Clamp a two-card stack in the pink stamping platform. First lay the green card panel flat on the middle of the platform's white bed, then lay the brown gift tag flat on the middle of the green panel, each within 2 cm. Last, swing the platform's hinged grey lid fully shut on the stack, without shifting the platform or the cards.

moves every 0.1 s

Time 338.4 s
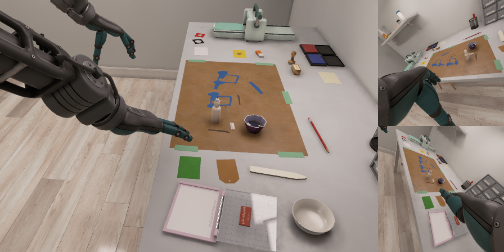C537 R480610362498600496579504561028t556604574i526641600m504653602r482645598e423498296 L448602462499600501414500449096t515512623i521394624m504394625r487393622e374562524

R499520520500495498500i500501498e518535488
R500520521500496498500i500502497
R501520522501497497500
R501520524501497496500
R500519526502498496500
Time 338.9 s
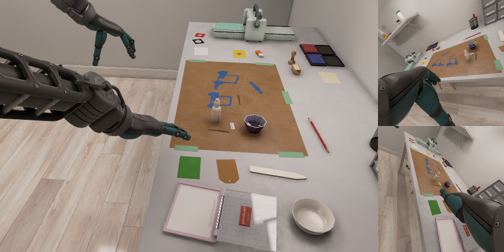C537 R480620373502600497575501566028t556604574i526640601m504653602r482645598e433519290 L448602462499600501414500449096t515512623i521394624m504394625r487393622e374562524

R501517526502499496500
R502515527503500495500
R502514526503502494500
R502513526503503494500
R503511525503505495500e500555505
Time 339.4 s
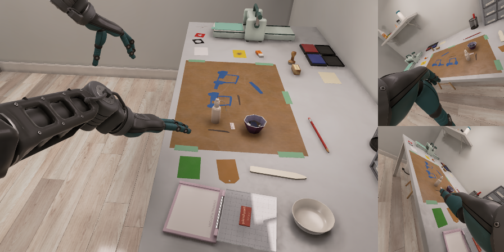C537 R481629388512599501575490565028t556604574i526640601m504653602r482645598e437547290 L448602462499600501414500449096t515512623i521394624m504394625r487393622e374562524

R503509523504506495500e496553507
R503509520504508495500e492552509
R503507518504509495500e490551513
R503507516504510496500e487550515
R502506513503511497500e484548516
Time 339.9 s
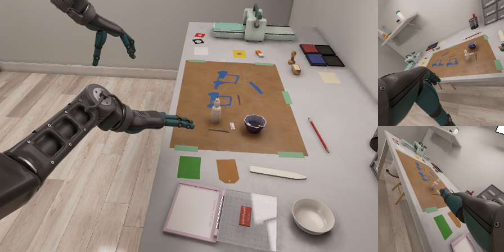C537 R484633399521598506583479552028t556604574i526640601m504653602r482645598e433575295 L448602462499600501414500449096t515512623i521394624m504394625r487393622e374562524

R501505510503512498500e481546518
R501505508503513498500e480542519
R500506505502514499500e480538520
R500506503502514500500e479535521
R498506501502513501500e478531520
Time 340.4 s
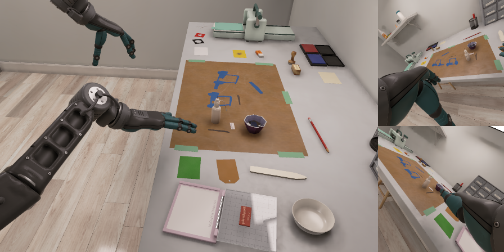C537 R484635403524597505592476531028t556604574i526640601m504653602r482645598e422597305 L448602462499600501414500449096t515512623i521394624m504394625r487393622e374562524

R497506499501513501500e478527520
R496506498500512501500e479524520
R496506498500512502500e479522519
R495506497500511502500e481518518
R495506496500510502500e483514515
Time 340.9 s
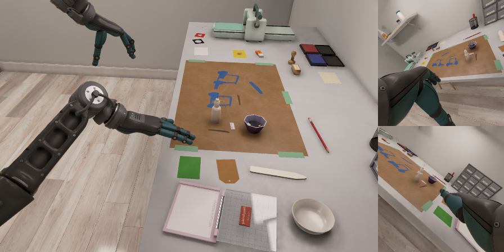C537 R482639402521598501598479507028t556604574i526640601m504653602r482645598e411609316 L448602462499600501414500449096t515512623i521394624m504394625r487393622e374562524

R495505496500509502500e485512513
R495504497500507502500e487510512
R496504498500506502500e489508510
R497503498500504501500e492505508
R498502498500503501500
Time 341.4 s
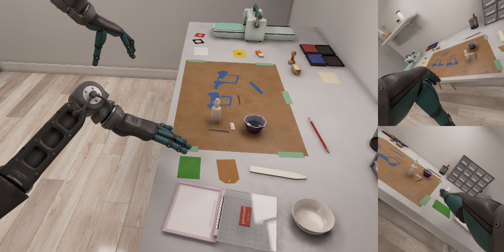C537 R479641400518598499598482495028t556604574i526641601m504653602r482645598e404614321 L448602462499600501414500449096t515512623i521394624m504394625r487393622e374562524

hold
hold
R503513501
R507526502
R508531502
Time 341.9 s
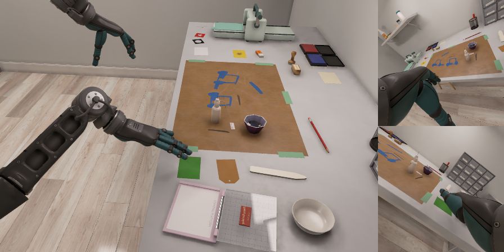C537 R480647400517599499598483493028t556604574i526641601m504653602r482645598e403615323 L448602462499600501414500449096t515512623i521394624m504394625r487393622e374562524

R507529502
R504523501
R501516500
R500512500
R500509500
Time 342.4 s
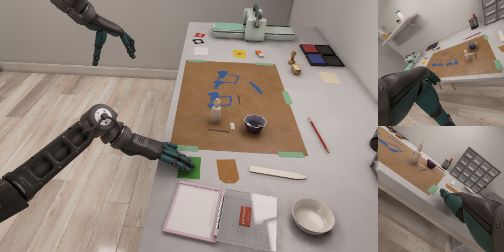C537 R482658401517598499598483493028t556604574i526641600m504654602r482645598e402616324 L448602462499600501414500449096t515512623i521394624m504394625r487393622e374562524

R500506500i501502497
Ri501502497
hold
Ri501502497m501498503
R498502499
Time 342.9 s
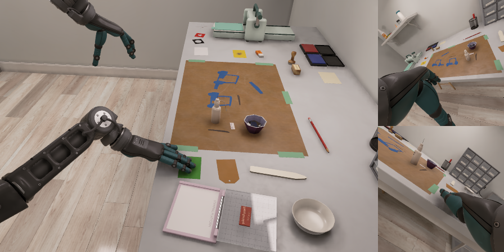C537 R483659401519598499598481493030t556604574i526643598m504655600r482645597e401616324 L448602462499600501414500449096t515512623i521394624m504394625r487393622e374562524

R493501500i501501496
R487500501
R480500502i501500498m500497504e494499496
R477501503i500499501m500496504
R477501503i499498503
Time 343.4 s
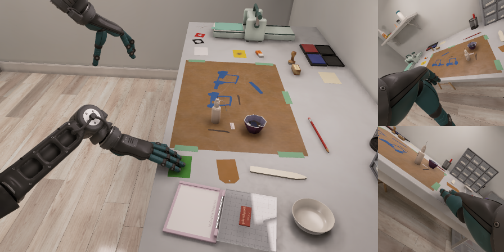C537 R474659401518598499598482493030t556604574i527643596m505655601r482645597e398615323 L448602462499600501414500449096t515512623i521394624m504394625r487393622e374562524

R477501503
R479501503
R483502502i500500501
R490501501m500496504
Rm500496505
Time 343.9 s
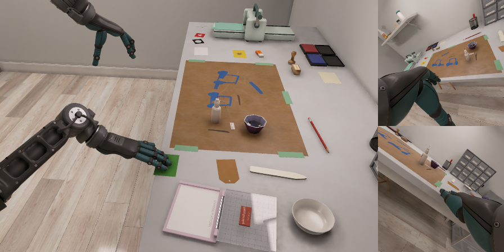C537 R466658402518598499598482493029t556604574i527642598m505654601r482645597e393616322 L448602462499600501414500449096t515512623i521394624m504394625r487393622e374562524

Ri500501500
Ri500501499
R499502500m500495505
R495502500i500501498
R491501501i500501498
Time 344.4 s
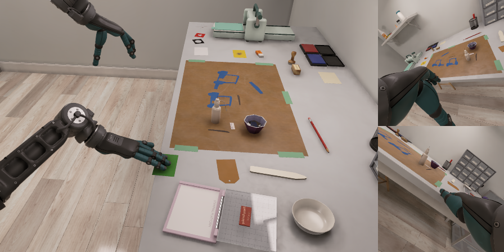C537 R465658403518598499598482493029t556604574i526642599m505654601r482645597e393615322 L448602462499600501414500449096t515512623i521394624m504394625r487393622e374562524

R492499501m499496505
R496496500m499496505
R500490499i501502497
R502485499500500499500m500497503
R507481498499500493500i500503496m500501499e506498496
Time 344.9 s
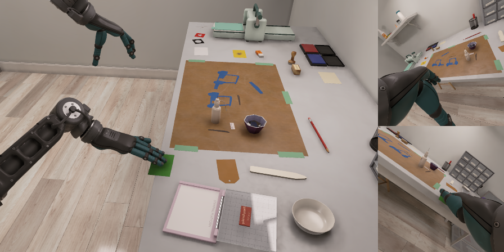C537 R464653402520598499598480493026t556604574i527641600m504649606r482645597e392615321 L448602462499600501414500449096t515512623i521394624m504394625r487393622e374562524

R513479497499500487500m501503496
R516478495499500484500m501503496
R516478495499500483500m500502497
R516478496499500483500
R515480496499500484500
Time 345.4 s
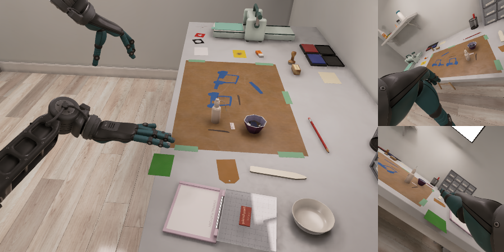C537 R474641400547588497588452493028t556604574i526641600m504653602r482645597e395614318 L448602462499600501414500449096t515512623i521394624m504394625r487393622e374562524

R510488497499500490500
R503496499499500496500
hold
hold
hold
Rt510492505i500498503m500498503r500498502
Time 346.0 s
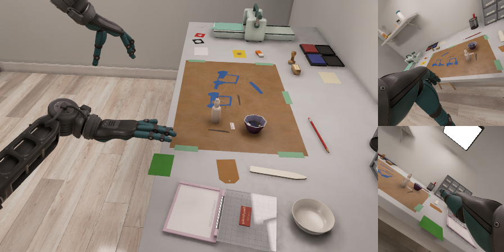C537 R476639399553585496584447494028t556604574i526641600m504653602r482645597e395613317 L448602462499600501414500449096t515512623i521394624m504394625r487393622e374562524

Rt523467521i499486513m501487512r500480515
Rt514438538i498473520m502471520r504429519
Rt479416544i498472518m502465518r507403485
Rt441417528i499481510m501469510r507426450
Rt447447511i500490505
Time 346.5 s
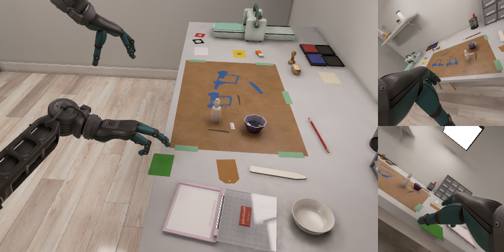C537 R476639399553585496584447494083t548514625i524610622m506614624r489543588e395613317 L448602462499600501414500449096t515512623i521394624m504394625r487393622e374562524

Rt469473498m500492501
Ri500498501r500500495
Rt496496498
hold
R500501500t498510501i500495501m500494500
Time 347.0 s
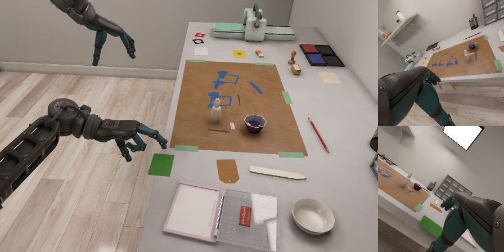C537 R476639399553585496584447494096t516488623i524606624m506606625r490540566e395613317 L448602462499600501414500449096t515512623i521394624m504394625r487393622e374562524

R500503500500500496500t499518502i500488501m500488500
R499506500499500492500t500517501i500486501m500488500
R498508500499500490500t500513500i500488500m500488500
R497508500499501489500t500513500i500489500m500488500e500500500
R498507500499501489500t500516500i500489500m500488500
